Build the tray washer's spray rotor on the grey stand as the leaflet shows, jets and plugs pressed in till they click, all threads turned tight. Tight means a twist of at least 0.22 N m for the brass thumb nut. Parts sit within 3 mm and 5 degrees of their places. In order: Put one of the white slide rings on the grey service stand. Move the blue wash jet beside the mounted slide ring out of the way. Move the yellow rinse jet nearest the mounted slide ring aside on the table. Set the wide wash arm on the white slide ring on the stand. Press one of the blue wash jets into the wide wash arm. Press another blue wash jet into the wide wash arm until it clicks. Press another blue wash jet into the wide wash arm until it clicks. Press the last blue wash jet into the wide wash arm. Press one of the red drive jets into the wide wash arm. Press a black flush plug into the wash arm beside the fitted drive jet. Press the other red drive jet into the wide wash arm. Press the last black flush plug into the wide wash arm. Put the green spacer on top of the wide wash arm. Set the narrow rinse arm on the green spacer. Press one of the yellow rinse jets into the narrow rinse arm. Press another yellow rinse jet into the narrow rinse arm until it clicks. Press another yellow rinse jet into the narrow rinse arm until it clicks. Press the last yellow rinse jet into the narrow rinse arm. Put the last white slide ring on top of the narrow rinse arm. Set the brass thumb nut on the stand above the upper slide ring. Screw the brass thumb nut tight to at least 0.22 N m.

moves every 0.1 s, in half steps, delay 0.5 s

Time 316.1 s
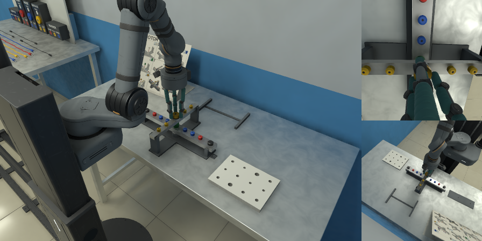C537 R490663475502600498489499401031e467545445

R500500503503608497500
R500500503503608497500
R500500503503608497500
R501500502503600497511
R501500502503562497500
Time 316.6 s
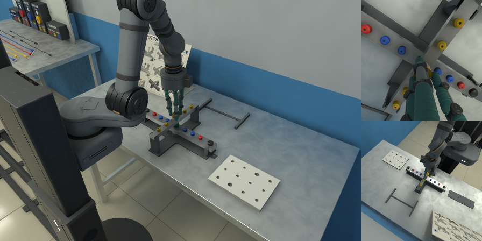C537 R490664475503600499414502449031e467545445

hold
hold
hold
R501500502502500499500
hold
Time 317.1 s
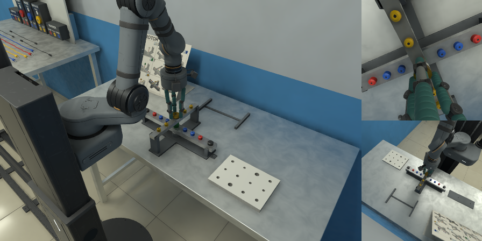C537 R490664475502600498410503543031e466544447

hold
R500500500500492500500
R500500500500456500500
R500500500498418501500
R499498498498400501500
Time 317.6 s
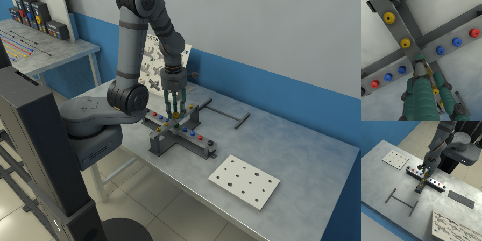C537 R490664475503600499410503544042e466544447

R499500498498398501500
R500500500496398501500
R501500502496396501500
R501500502498396501500
R500500500498398501500
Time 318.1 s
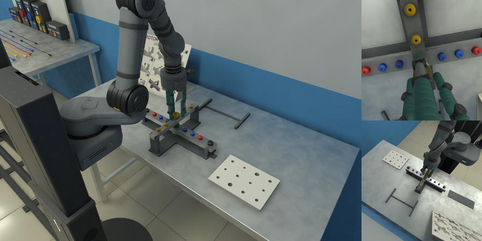C537 R490663475503600499400503494042e466545446

R499500498498398501500
R500500500497398503500
R500500500497398503500
R500500500497396503500
R500500500498396501500
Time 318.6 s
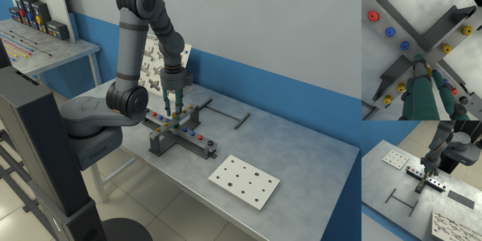C537 R490663475503600499450501414042e466545445

R500500500498398501500
R500500500498398501500
R500500500496398501500
R500500500496396501500
R500500500498396501500
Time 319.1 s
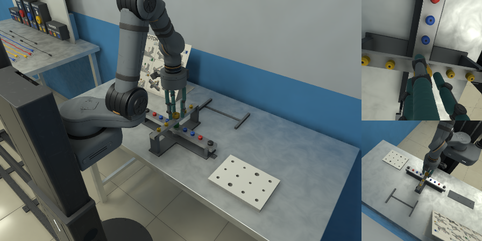C537 R490663475503600499535498406042e466545444

R500500500498398501500
R500500500497398503500
R500500500497396503500
R500500500498398501500
R500500500497398500500
